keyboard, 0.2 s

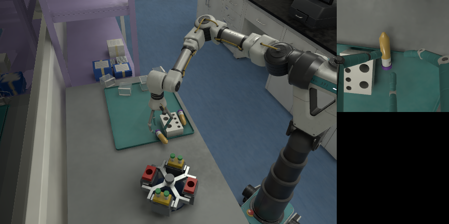R -45 935 931, 0 100 0, -100 0 9, 51, tips 0 -32 199, 28 16 200, -28 16 200. Base. Camera 1054, 1 66 75, 100 -1 0

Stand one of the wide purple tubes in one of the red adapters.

> a3 f13 w36 q1
